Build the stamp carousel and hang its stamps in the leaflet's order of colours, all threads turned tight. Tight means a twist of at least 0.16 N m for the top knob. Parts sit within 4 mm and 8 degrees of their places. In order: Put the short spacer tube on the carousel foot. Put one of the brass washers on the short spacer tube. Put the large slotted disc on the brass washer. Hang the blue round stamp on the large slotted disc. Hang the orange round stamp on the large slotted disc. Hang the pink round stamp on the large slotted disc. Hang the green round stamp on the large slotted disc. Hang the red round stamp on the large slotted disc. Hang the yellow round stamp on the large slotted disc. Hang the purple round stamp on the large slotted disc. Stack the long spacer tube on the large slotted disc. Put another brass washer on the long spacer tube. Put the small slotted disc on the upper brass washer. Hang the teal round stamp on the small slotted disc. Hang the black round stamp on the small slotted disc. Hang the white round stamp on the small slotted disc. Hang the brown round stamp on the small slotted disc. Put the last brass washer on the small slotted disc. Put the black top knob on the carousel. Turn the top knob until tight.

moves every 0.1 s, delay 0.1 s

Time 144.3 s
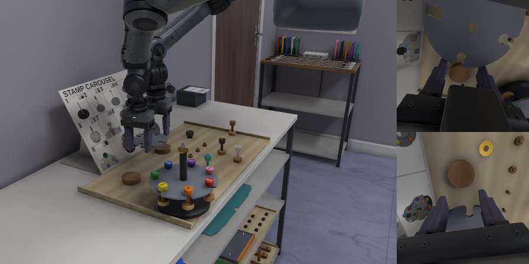C523 R464629552501600502594500467054e514516583 L452629519499600498594500466053e470515464

B501557500
B501551499
B501542499
B500531500
B500519500
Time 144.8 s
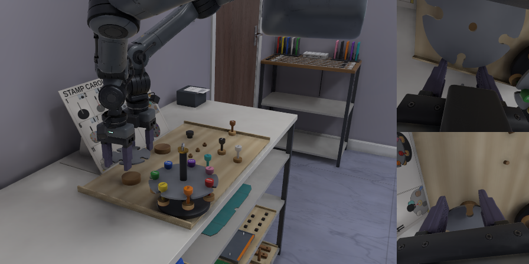C523 R454629523501600502594500466054e504516555 L442629490499600498594500466053e460515436

B500508500
hold
hold
hold
hold
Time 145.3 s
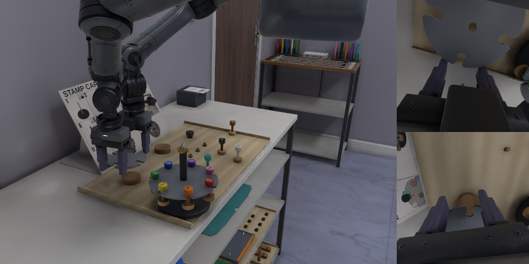C523 R452629519501600502594500466054e502516550 L440629486500600498594500466053e458515431

hold
hold
R498493493 L503493506
R498487493 L503487506
R497481494 L502480506
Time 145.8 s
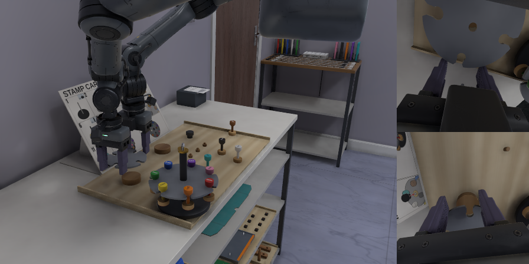C523 R453628519501600502594500466054e502516551 L440629486500600498594500466053e458514431

R498476494 L503476506
R500469493 L505470504
R504466491 L508465502
R510467486 L514466497
R516470483 L520470493
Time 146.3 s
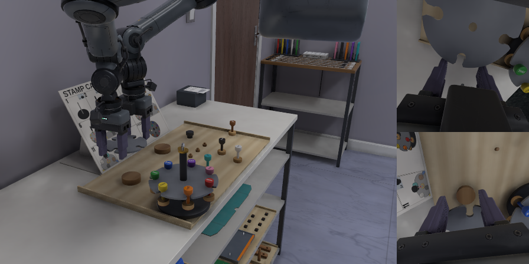C523 R454615518500600502594500467054e503509556 L441615485499600498594500466053e452506426

R520472480e505485511 L524473490e489481480
R521473480 L525474489e491481482
R522475479 L526476488
R524478478 L528478487
R526482477e500488503 L530482485
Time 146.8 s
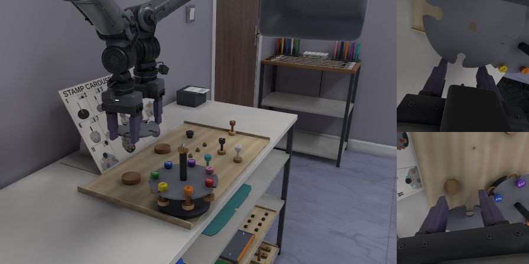C523 R465600511500600502594500466054e506501562 L453601478499600499594500466053e447496415

R527486476e497485500 L531486485
R529490475e496488498 L532491484
R530494475e494489495 L533494484
R530497475e493493493 L533496483
R529499475e493499492 L533498484
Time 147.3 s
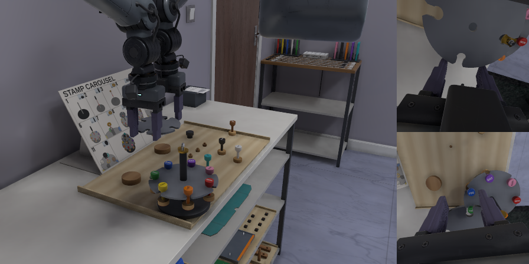C523 R481594500500600502594500466054e504495561 L469595467499600499594500466053e445494407

R528502475 L532502484
R526504477 L530505486
R519507482 L523507491
R510507488 L514508497
R502504492
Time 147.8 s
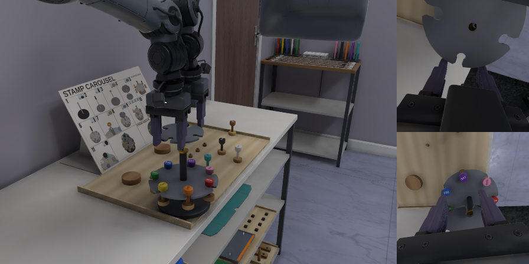C523 R496596490501600502594500467054e501498556 L484597457499600498594500466053e445497405

R499501494
L502499505
hold
hold
R498502496 L502502505
R498505496 L502505506
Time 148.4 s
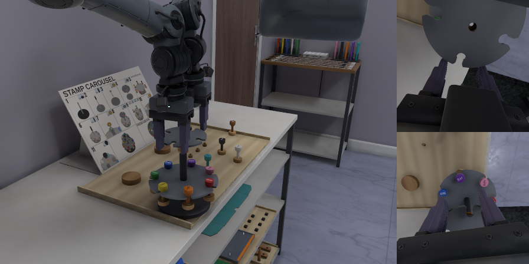C523 R497598489501600502594500467054e500499555 L485599456500600498594500466053e445499405

R499506496 L503506506
R498506496 L503506505
R498507495 L502506505
R498507495 L502506505
R498506495 L502506505
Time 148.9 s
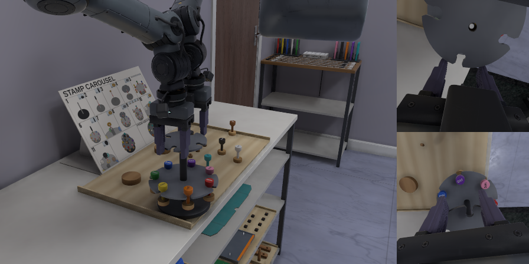C523 R497602490501600502594500467054e501502555 L485602457500600498594500466053e445501406

R498505495 L502505505
R498504495 L502504505
R498504495 L502503506e500500502
hold
hold
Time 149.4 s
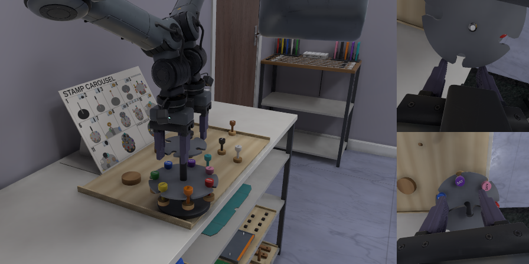C523 R497605490501600502594500467054e501504555 L485606457500600498594500466053e446503406

hold
R498500495 L502500505
R498502495 L502502505
R498503494 L502503505
R498502495 L502502505
